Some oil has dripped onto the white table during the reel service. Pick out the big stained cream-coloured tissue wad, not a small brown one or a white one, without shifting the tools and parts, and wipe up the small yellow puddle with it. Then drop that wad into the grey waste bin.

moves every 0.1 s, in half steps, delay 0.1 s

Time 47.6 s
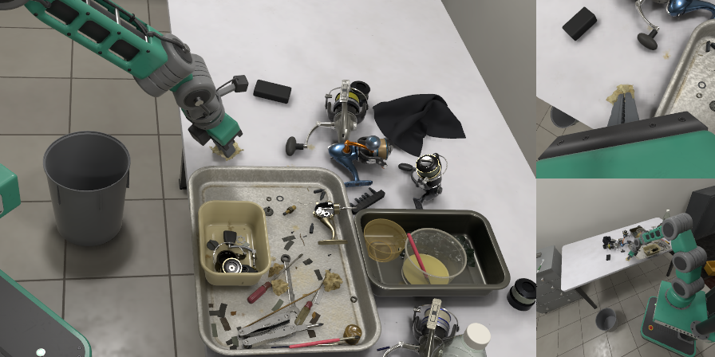C546 R518770525532589533571500430002e427651483

R498502507
R502502506
R507502505
R508502501
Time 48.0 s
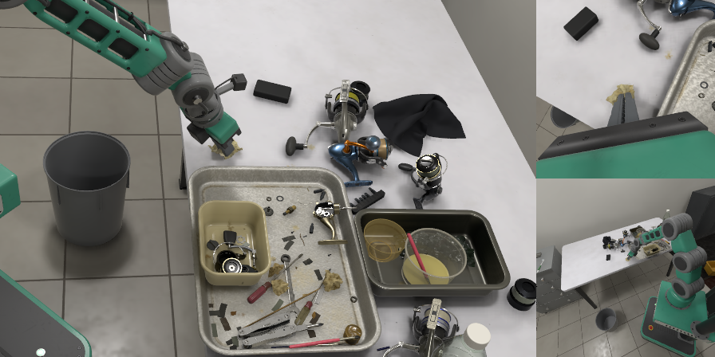C546 R518770526532589532571500430002e427651484

R507500496
R506500492
R505502491
R501502492
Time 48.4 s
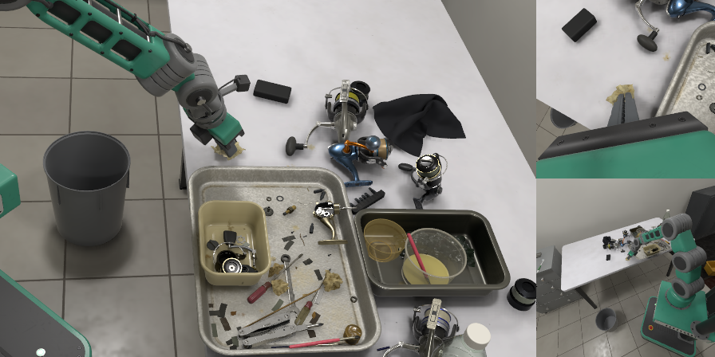C546 R519770525532589533571500430002e428651483

R496502493
R493502495
R492502496
R491502502
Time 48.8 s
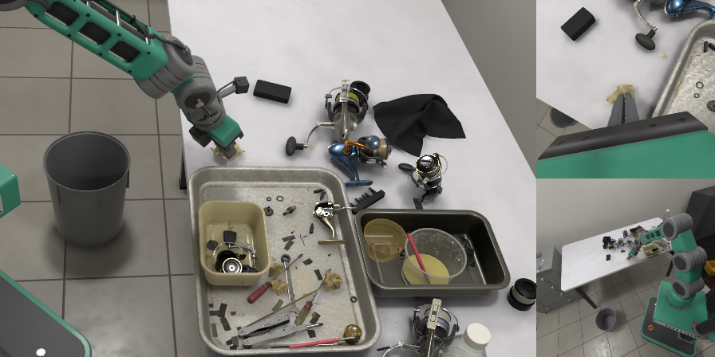C546 R518770524533589533571500430002e428651483

R491502505
R494502508498500501500
R496502508
R500500510
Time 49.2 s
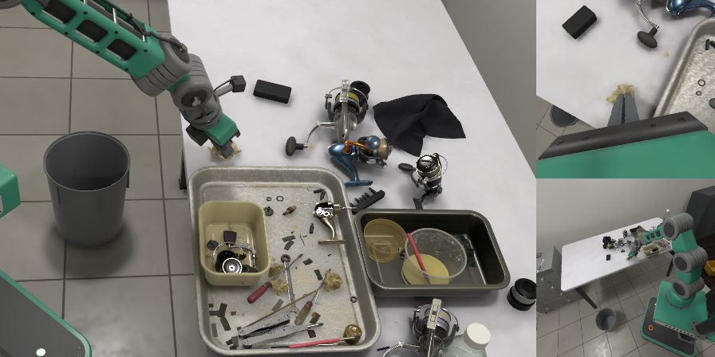C546 R517770524532589532571500429002e427650483

R500500510
R499502508
R495500507
R487500503
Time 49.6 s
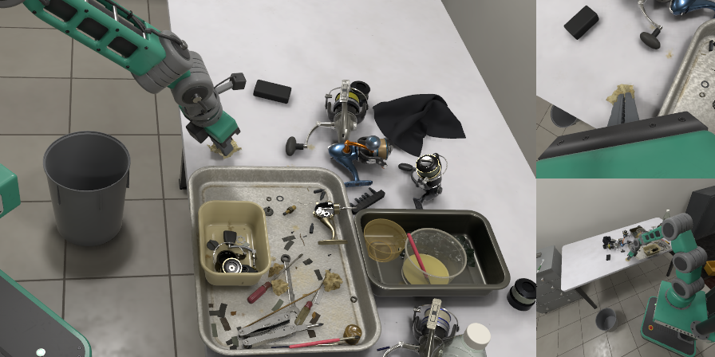C546 R517770526532589532571500429002e427650484

R480502501
R480502498
R486500496
R492500494
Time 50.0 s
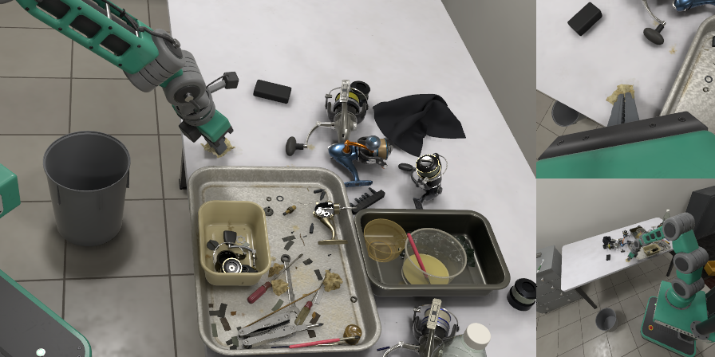C546 R513770526532589532571500429002e425649484

R495502494
R496502495
R493500498
R493500501
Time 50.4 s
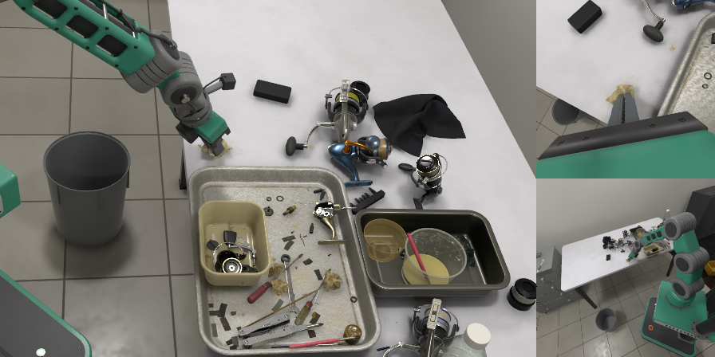C546 R512770525532589532571500429002e424649483

R493502504
R494502508
R495500509
R499500508
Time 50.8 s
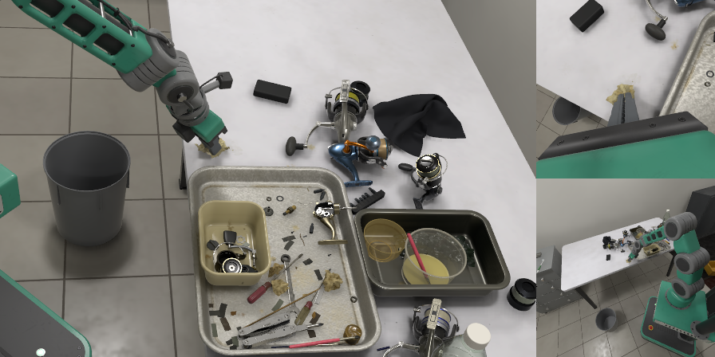C546 R511770526532589532571500429002e423648483

R504500507
R507502505
R508502504
hold
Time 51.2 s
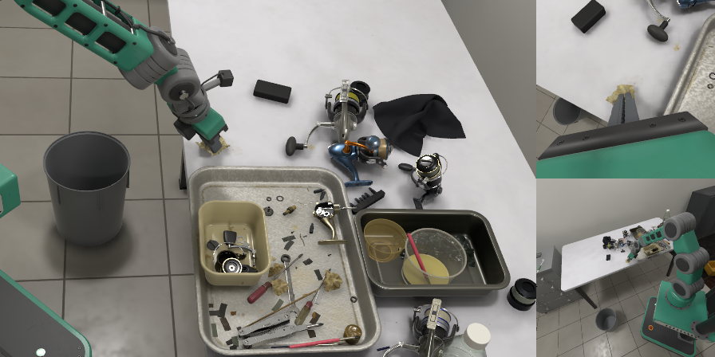C546 R511770527532589532571500430002e423648484

hold
hold
R505500496
R508500494
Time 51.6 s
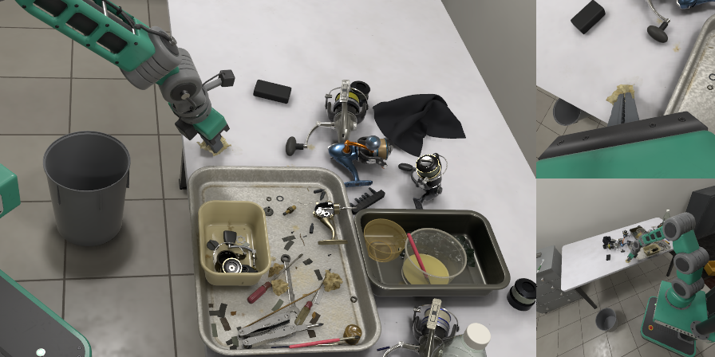C546 R512770527532589532571500430002e423649484

R508502494
R505500493
R501500492
R496502493
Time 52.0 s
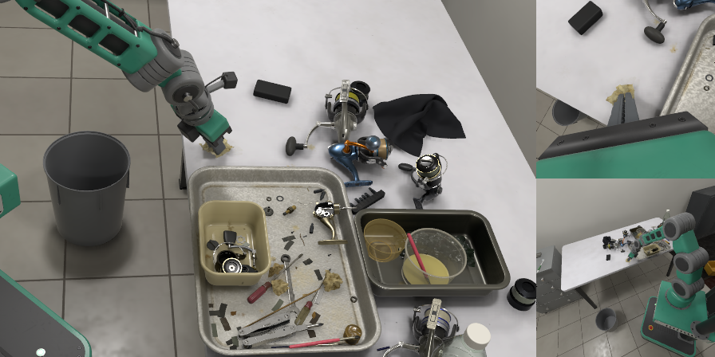C546 R513770526532589532571500430002e424649484

R493502495
R490500498
R491500502
R493498504
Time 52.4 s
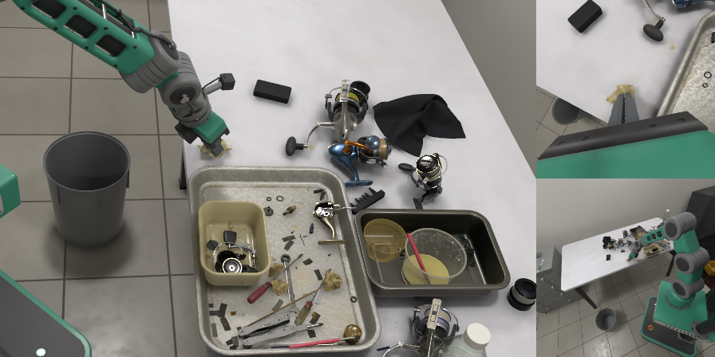C546 R511770525532589532571500429002e423648483

R495486504
R495470509
R485458533503500497500
R472458557506500495500
